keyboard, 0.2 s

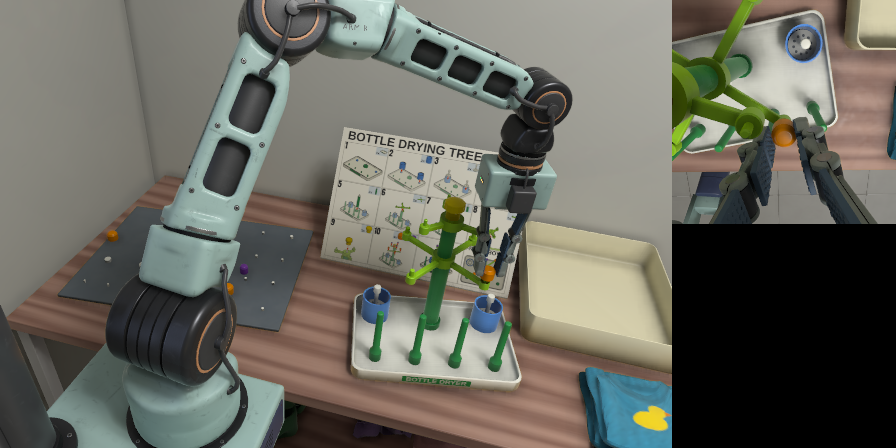R 281 520 662, 0 100 0, 100 0 0, 21. Base. Camera 747, 3 57 82, 100 -5 0

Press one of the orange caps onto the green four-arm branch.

> f9 x21
